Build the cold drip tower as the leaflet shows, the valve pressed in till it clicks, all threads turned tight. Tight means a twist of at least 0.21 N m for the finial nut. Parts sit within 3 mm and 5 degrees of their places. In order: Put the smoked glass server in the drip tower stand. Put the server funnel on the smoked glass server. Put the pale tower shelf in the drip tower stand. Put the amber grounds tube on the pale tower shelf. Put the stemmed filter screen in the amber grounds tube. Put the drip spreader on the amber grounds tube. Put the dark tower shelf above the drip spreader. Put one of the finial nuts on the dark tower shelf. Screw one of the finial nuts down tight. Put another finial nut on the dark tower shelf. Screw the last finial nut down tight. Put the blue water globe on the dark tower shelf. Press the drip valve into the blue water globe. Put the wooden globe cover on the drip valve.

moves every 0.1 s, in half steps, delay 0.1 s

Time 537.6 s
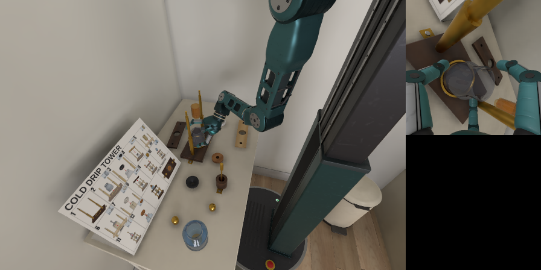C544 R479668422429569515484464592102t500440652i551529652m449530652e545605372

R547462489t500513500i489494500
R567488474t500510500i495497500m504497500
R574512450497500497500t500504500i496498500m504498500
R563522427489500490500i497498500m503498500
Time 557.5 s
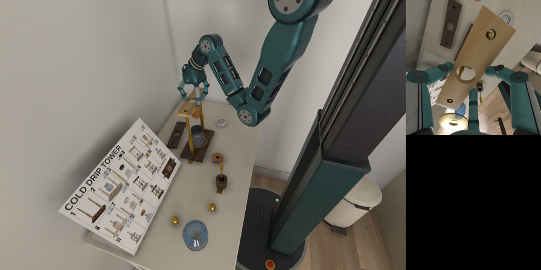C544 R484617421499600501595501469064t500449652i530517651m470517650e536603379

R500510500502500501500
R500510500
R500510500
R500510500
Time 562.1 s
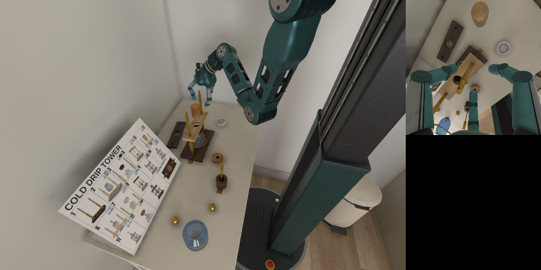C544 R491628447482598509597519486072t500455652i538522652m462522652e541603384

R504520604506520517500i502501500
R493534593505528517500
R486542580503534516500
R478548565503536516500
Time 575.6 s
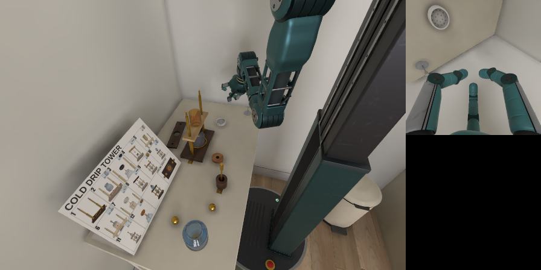C544 R526636469469567568457427553026t500479652i519511653m482511653e546604377

R533512525502468449500
R533512525501468451500
R532512524498466454500
R532514524493464455500
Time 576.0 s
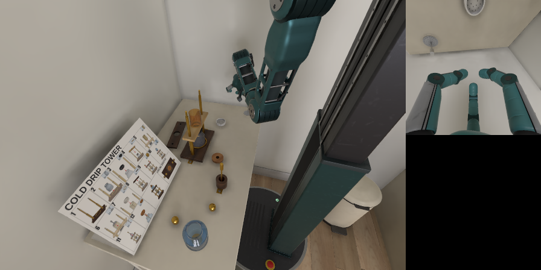C544 R533639474479576561424448538026t500479652i519511653m482511653e544603383

R532514522491462456500
R532516522490460458500
R533518521489458462500
R533518521486458463500
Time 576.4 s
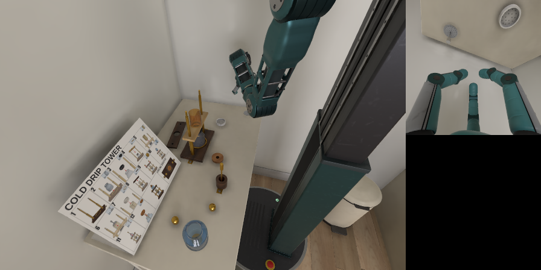C544 R540642478487586549404477515026t500479652i519511653m482511653e543602389

R533520521483456466500
R533522521481454470500
R534526519481454472500
R532530518480452473500
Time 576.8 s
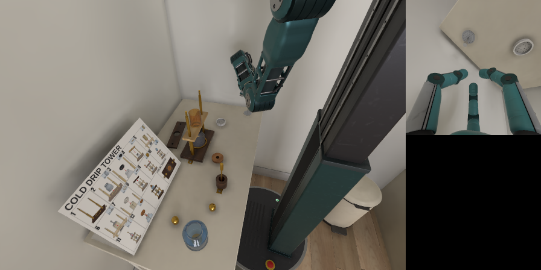C544 R547647482493594534401499483026t500479652i519511653m482511653e544600395

R530534517479452477500
R528536517476452483500
R525540513478452485500
R520540509479456488500
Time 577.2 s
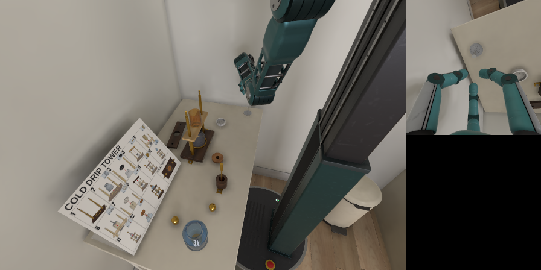C544 R553655485498599515414506449026t500479652i519511653m482511653e545598402

R512538507482462491500
R507532505484470496500
R506528502488476498500
R501524503492482499500
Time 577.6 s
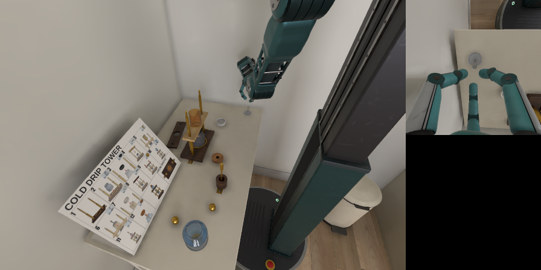C544 R556663486500600503429502430026t500479652i519511653m482511653e546595407

R500524500494488500500
R500516500498494499500
hold
hold
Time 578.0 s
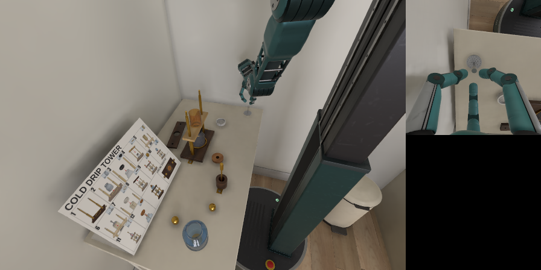C544 R556666486500600500433500426026t500479652i519511653m482511653e546595408

hold
R499516497499498502500
R499532497
R498536499
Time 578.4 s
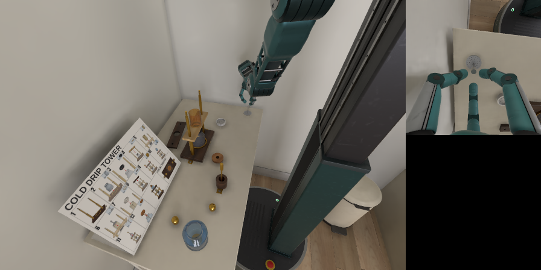C544 R555669486500600500434500425026t500479652i519511653m482511653e546594409

R500528500t500502500i498499500m502499500
R500522500t500503499i496498498m504498498
R500516500t500502500i498499500m502499500
R498510499t500502500i497498499m503498499
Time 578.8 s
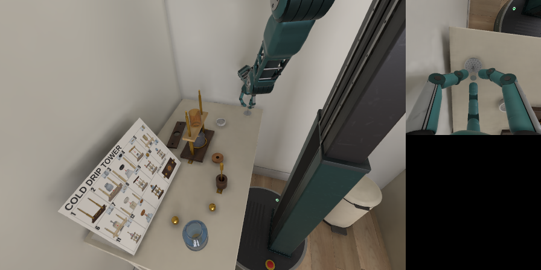C544 R555674486500600500433500425021t500481652i516509652m484509652e546593411

Rt500504498i494496497m506496497
Rt500501500i499499500m501499500
Rt500501501i500500501m500500501
Rt500502501i500500502m500500502
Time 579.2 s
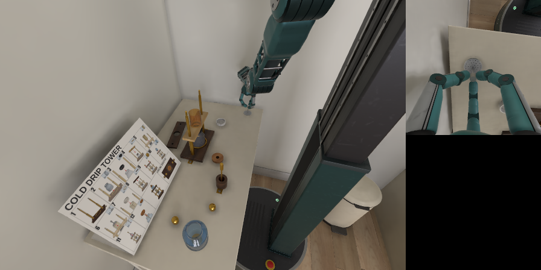C544 R555675486500600500434500425016t500483652i514508651m487508651e546593411

Rt500503501i498499501m502499501
Rt500505500i496498500m504498500
Rt500505500i496498500m504498500
Rt500503500i496498500m504498500
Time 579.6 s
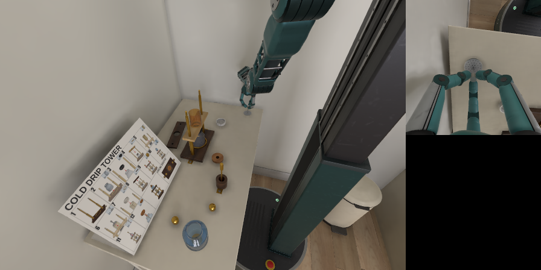C544 R555675486500600500434500425010t500487653i512507653m489507653e546593411

Rt500502498i497498498m503498498
Rt500506497i493496496m507496496
Rt500509495i489494493m511494493
hold
hold
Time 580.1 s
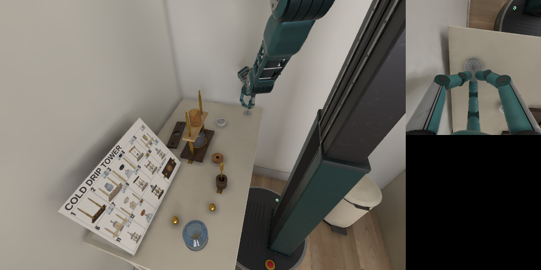C544 R555675486500600500434500425008t500487652i511506652m490506652e546593411

hold
R498478499
R495458496
R483446483
R469444467
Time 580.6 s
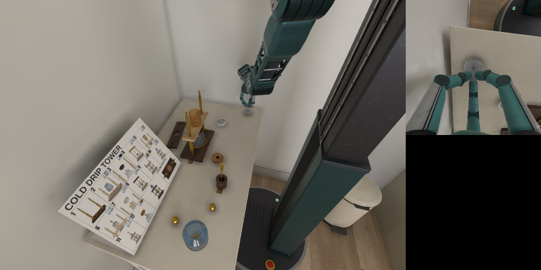C544 R554669485500600500433500425008t500487652i511506652m490506652e546595406

R457442450
R450440439499498502500
R447438429499494502500
R448438426498488499500
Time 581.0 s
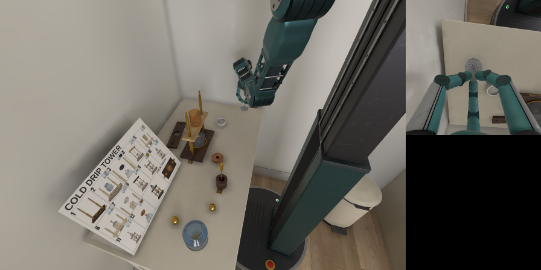C544 R545657474499600501434500425008t500487652i511506652m490506652e543601393

R449440424498482499500
R449442424497476501500
R450442422497470501500
R449440424498466499500
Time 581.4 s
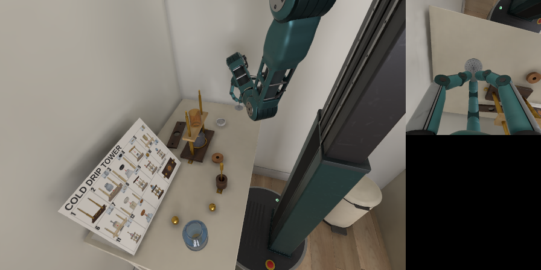C544 R534644458499600501446500416008t500487652i511506652m490506652e544604380

R450442428498462499500
R451446435497462501500
R451452442497462501500
R452454446497460501500
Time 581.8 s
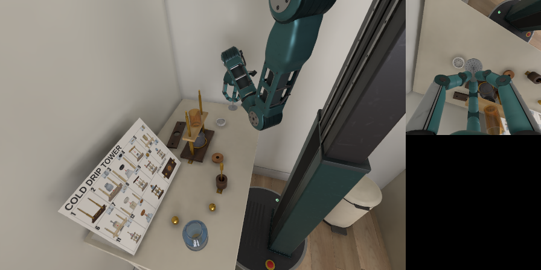C544 R524632444499600501470500405008t500487652i511506652m490506652e545605373

R451458452498460499500
R450460456498462499500
R446462461497462501500
R443462464499462502500
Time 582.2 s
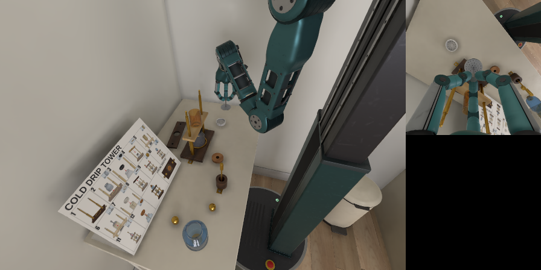C544 R514623433500600500497500400008t500487652i511506652m490506652e543605373

R440464467499462502500
R435466468499462502500
R428470469498464499500
R423472472498466499500
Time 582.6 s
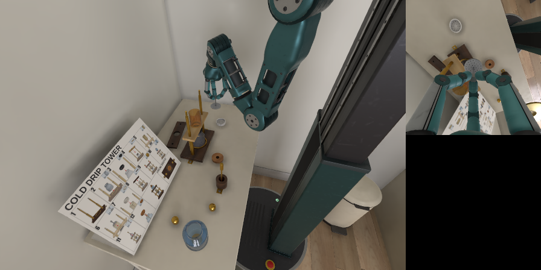C544 R501616426499600500525500403008t500487652i511506652m490506652e538604377

R421480477499474502500
R426488481499484502500
R439502486
R454512492
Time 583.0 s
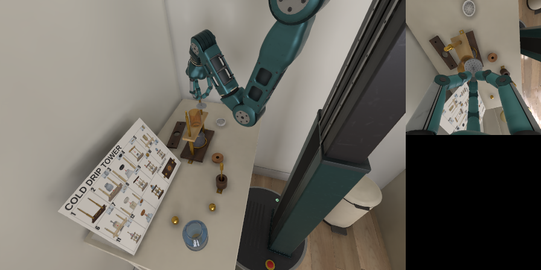C544 R485612422500600500541500409008t500487652i511506652m490506652e529602380

R474522497499500502500
R489526500
R500518500
R502506501
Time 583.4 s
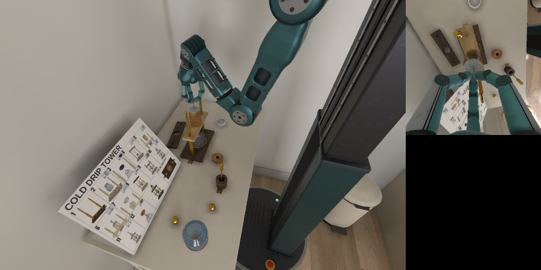C544 R480617421500600499541500409008t500487652i511506652m490506652e529602379

hold
hold
hold
R499504502
R499508502503500499500
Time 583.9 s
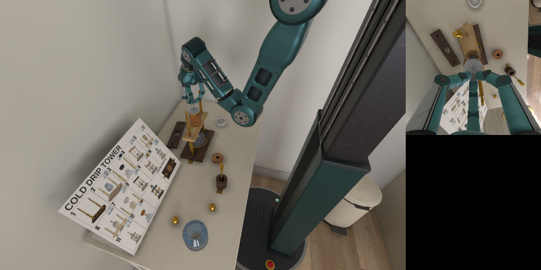C544 R480617421499600500541500409008t500487652i511506652m490506652e530602379

R499512504
R499512502
R499512502
R500510500
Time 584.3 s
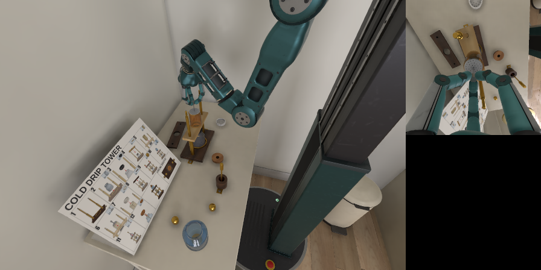C544 R480619422500600501541501409008t500487652i511506652m490506652e531603378

R500510500
R500510500
R500512500
R500512500
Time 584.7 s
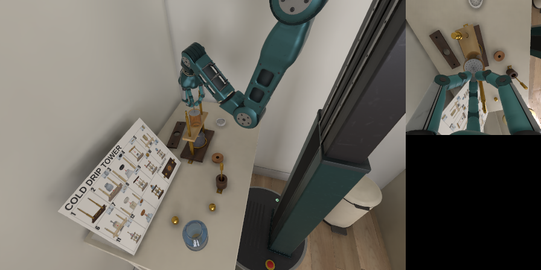C544 R480622422500600501541501409008t500487652i511506652m490506652e532603377

R500512500
R500510500
R500510500
R500510500
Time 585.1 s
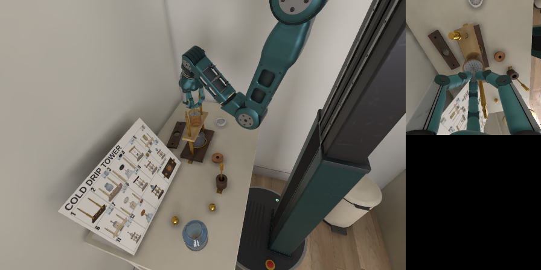C544 R480624422500600501541501409008t500487652i511506652m490506652e533603376

R500512500
R500512500
R500512500
R500510500
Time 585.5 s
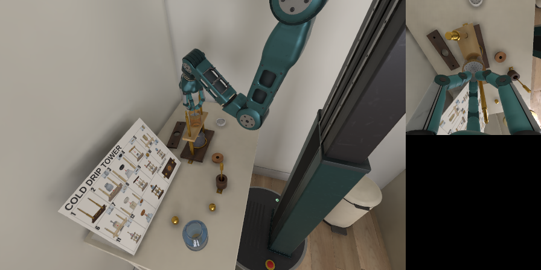C544 R480627422500600500541500409008t500487652i511506652m490506652e535604375

R500510500
R500510500
R500510500
R500512500
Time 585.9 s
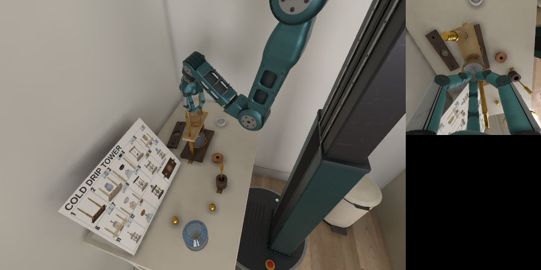C544 R479629422500600501541501409008t500487652i511506652m490506652e536604375

R500512500
R500510500
R500510500
R500512500
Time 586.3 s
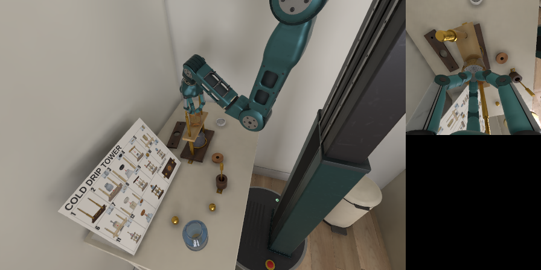C544 R479631422500600501541501409008t500487652i511506652m490506652e537604374

R502510501
R500506500
R500502500
hold
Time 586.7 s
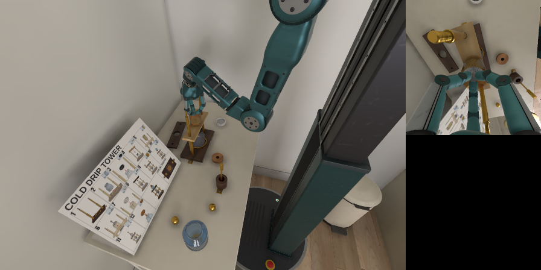C544 R480633422500600501541501409008t500487652i511506652m490506652e537604374

hold
R500498500t500504498i495497497m505497497
R500496500t500500499i499500500m501500500
R500496500t500499500i501500500m499500500
R500496500
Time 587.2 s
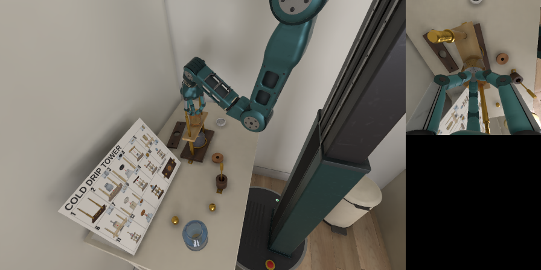C544 R480633422500600501541501409011t500486652i512507653m489506653e537604374

R500494500t500499500i501500500m499500500
R500490500t500499500i501501500m499501500
R500486500t500492500i507504500m493504500
R500480500t500498500i502501500m497502500
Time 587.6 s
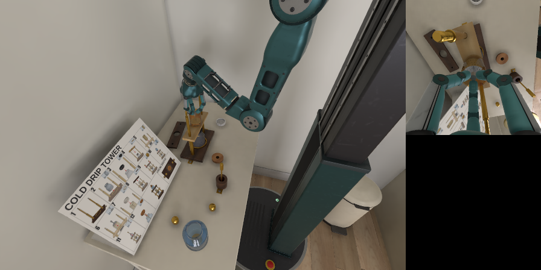C544 R480631422500600501541501409015t500484652i514508653m487508652e536604374

R499468502503504503500t500493500i506503500m493504500
R501454503506508507500t500491500i509505500m491505500
R505442508510512512500t500485500i513508500m487508500
R511436517513516517500t500483500i516509500m484509500
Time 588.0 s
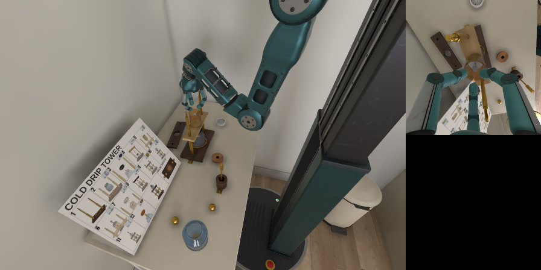C544 R480622423495600505536507407037t500473653i523513652m477513652e535604375

R515438529515520523500t500483500i516509500m484509500
R518446543517522523500
R520458554519522524500
R521470563519524524500
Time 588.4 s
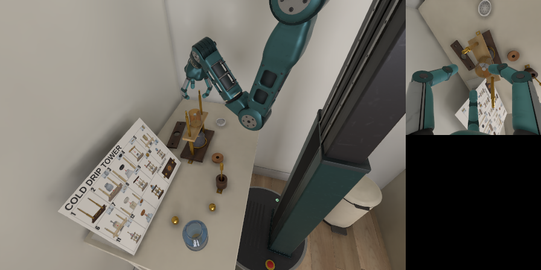C544 R483610432480596519519523405071t500456653i538522653m462522653e537604375

R522486572519524524500
R524502579520522522500
R529520583520522522500
R532538586518522520500
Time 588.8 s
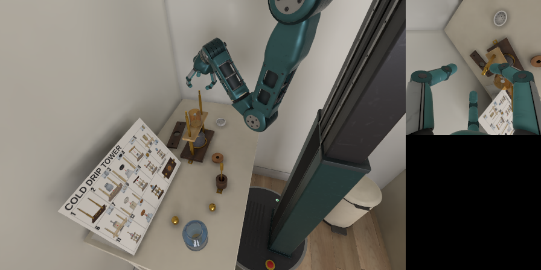C544 R488609449469588536498537407072t500456653i539522653m462522652e542605373

R536556581513520511500
R537572573508516501500
R540584559501510492500
R540592547493504485500
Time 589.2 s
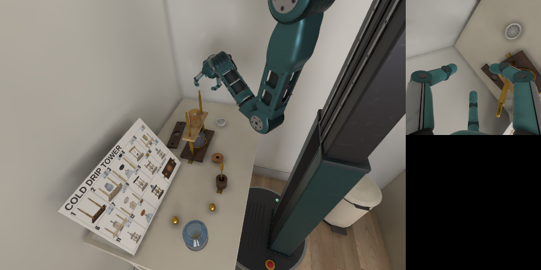C544 R496623464471585544487542410072t500456653i539522653m462522652e545605372

R540596532485498477500
R536596518477494475500
R534590506474492473500
R530586498473490475500
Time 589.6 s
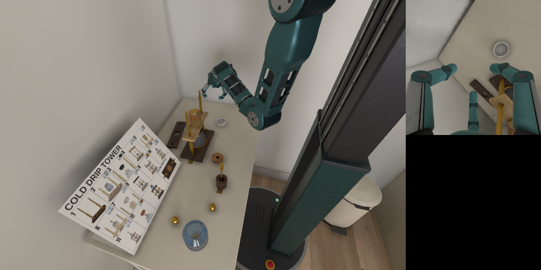C544 R504643469485594529496529404072t500456653i539522653m462522652e543604377

R528582493472488479500
R526580488470488483500
R522576487473488486500
R517568489477490487500
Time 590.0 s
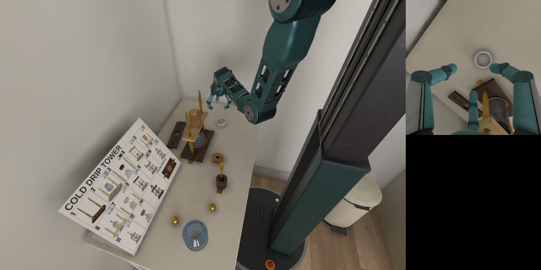C544 R510661466496600508507509401072t500456653i539522653m462522652e541603383

R512558491484494492500
R507550494491496497500
R504542495
R503532497
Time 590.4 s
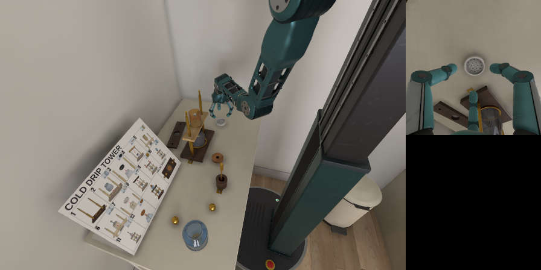C544 R512672464500600500511500401072t500456653i539522653m462522652e539602387

R501518498
R500506500
hold
hold
R501514498
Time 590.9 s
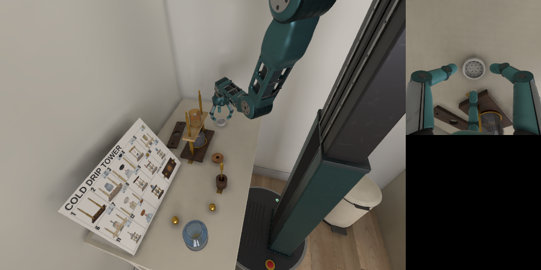C544 R512674464500600500511500401072t500456653i539522653m462522652e539602387

R499530497
R499536497
R500534500
R500528500
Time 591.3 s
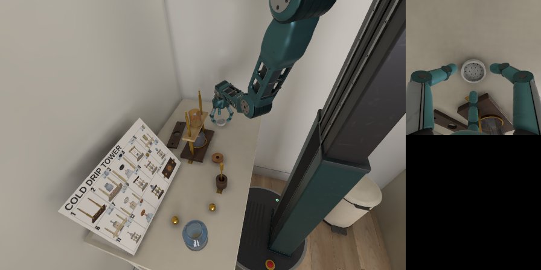C544 R512680464500600500511500401072t500456653i539522653m462522652e539602389

R500522500t500502500i498499500m502499500
R500518500t500503499i496498499m504498499
R500514500t500502500i498499500m502499500
R500508500t500504499i496498499m504498499
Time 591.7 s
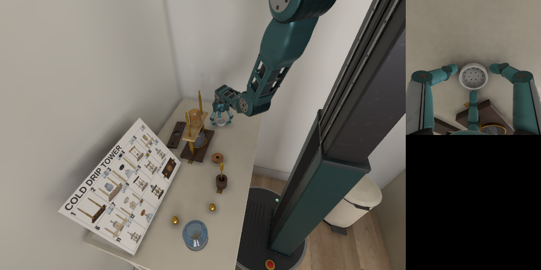C544 R512685464500600500511500401068t500458652i537521652m464521652e538601390

Rt500500501i500500501m500500501
hold
Rt500502501i499499501m501499501
Rt500505500i495497500m504497500
Rt500506500m505497500
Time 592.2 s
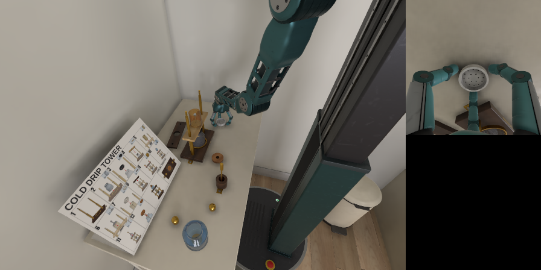C544 R512685464500600500511500401065t500460653i535520653m465520653e538601391

Rt500506500i495497500m505497500
Rt500506500i495497500m505497500
Rt500501500i499500500m505497500
Rt500505498i494497498m506497498
Rt500509497i489493496m511494496
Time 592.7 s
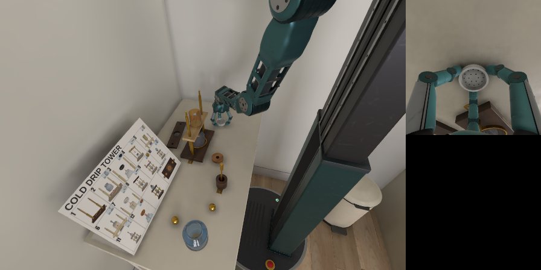C544 R512685464500600500511500401053t500465653i531518653m470517653e538601391

Rt500513496i484491494m515492494
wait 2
R500478500500502500500
R498456499502502501500
R494436500504504501500
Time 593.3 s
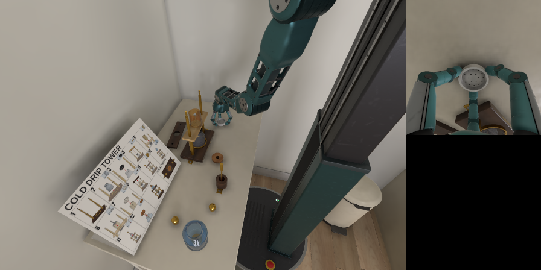C544 R512682464500600500510500400052t500466653i530518652m471517652e539602388

R491426501506508502500
R481414506508512503500
R469406508507514505500
R456402509507514505500
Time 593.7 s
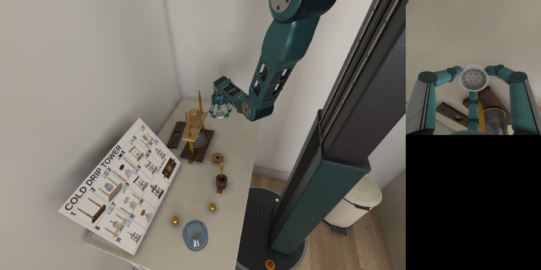C544 R509666465498600505504505400052t500466653i530518652m471517652e539603385

R446402512508514507500
R440408512508514507500
R435412508506514507500
R428416505504510506500
